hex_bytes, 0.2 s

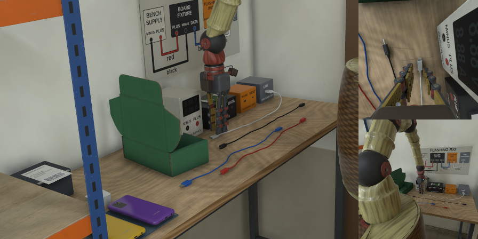R 83 578 1697, 0 100 -1, -65 0 76, 25. Camera 617, -2 31 95, 100 7 0

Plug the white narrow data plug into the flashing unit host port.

803806805800800801D0E
